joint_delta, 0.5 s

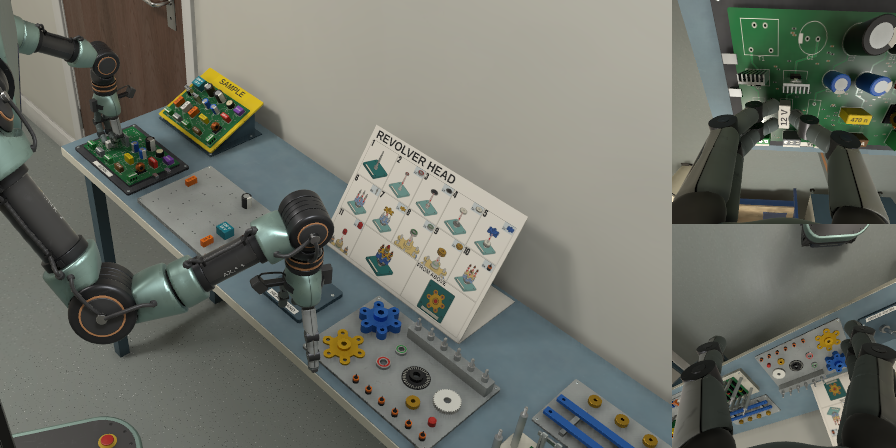R joints 21 21 93 21 -114 -89, 509 -357 243, 0 0 -100, 0 100 0, 126, tips 0 -75 146, 12 74 147, -12 74 147. L joints -18 50 69 56 -60 97, 274 596 29, -2 2 -100, 41 -91 -2, 8, tips 0 13 145, 12 -12 147, -12 -12 147. Torso joints 926. Base. Camera 229 -1244 1245, 27 72 -64, 95 -30 6

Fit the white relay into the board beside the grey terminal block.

R500500500499500500500 L498498501498502501492t500491497i500507498m500506498 B500500500
